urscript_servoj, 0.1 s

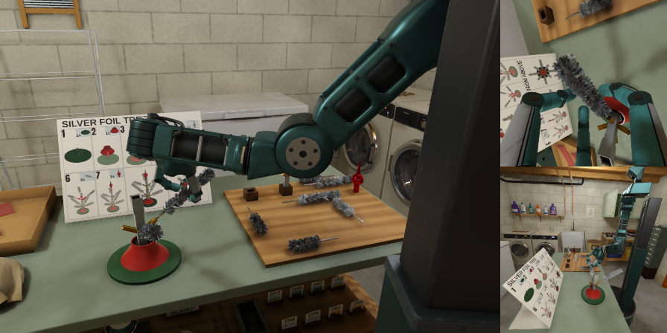R joints -86 34 63 -69 -98 -81, 282 472 173, 49 5 -87, -83 31 -45, 35, tips 0 -22 150, 31 18 152, -17 10 149. Torso joints 776. Base. Camera -461 261 526, 93 7 -37, 8 -100 1
servoj([-1.5087, 0.5872, 1.1004, -1.1984, -1.7187, -1.4204])
rq_move(195)
set_thumb([0.000, -0.022, 0.150])
set_index([0.031, 0.018, 0.152])
set_middle([-0.017, 0.010, 0.149])
set_torso([0.776])
set_base([0.000, 0.000, 0.0000])

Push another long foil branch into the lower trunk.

servoj([-1.5073, 0.5861, 1.1104, -1.1996, -1.7222, -1.4277])
rq_move(164)
set_thumb([0.000, -0.034, 0.151])
set_index([0.038, 0.022, 0.152])
set_middle([-0.029, 0.017, 0.151])
set_base([0.000, 0.000, -0.0004])
